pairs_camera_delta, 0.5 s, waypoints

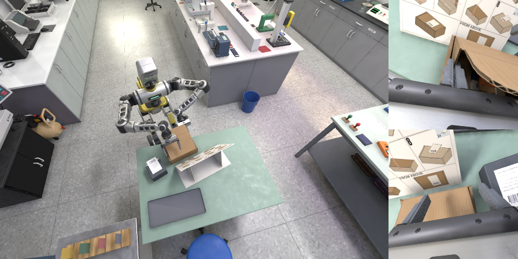R -154 156 1199, 26 86 44, -88 40 -25, 102. L -46 46 1342, 42 91 -4, -87 39 -32, 2. Base. Camera 1241, -1 -55 -83

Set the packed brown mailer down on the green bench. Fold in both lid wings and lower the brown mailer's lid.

R: position x=+49 y=+47 z=+45 rotation rx=+0.2 ry=-0.1 rz=+0.0 grip=+7 | L: position x=+1 y=+1 z=+1 rotation rx=+0.6 ry=-0.4 rz=+0.2 grip=+14 | base forward=-1 left=+0 turn_left=+0.1
